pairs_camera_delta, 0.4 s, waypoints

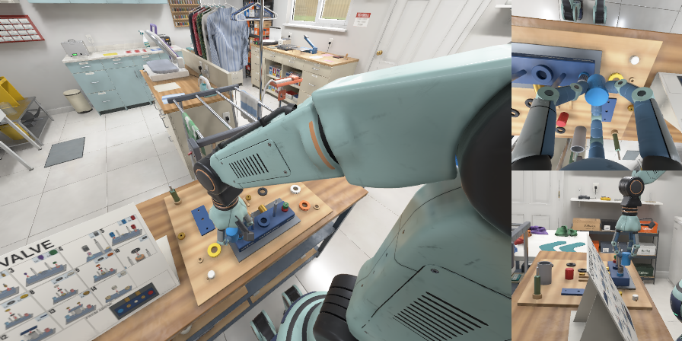R -70 179 505, 0 72 69, -99 9 -10, 29, tips 0 -22 146, 20 11 147, -20 11 146. Base. Camera 634, 0 -72 -69

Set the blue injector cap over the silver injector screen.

position x=+15 y=-18 z=+20 rotation rx=+0.2 ry=-1.9 rz=-2.1 grip=-15 thumb thumb_x=+0 thumb_y=+14 thumb_z=-7 index index_x=-19 index_y=-11 index_z=-11 middle middle_x=+19 middle_y=-11 middle_z=-11 | base forward=+0 left=+0 turn_left=+0.0
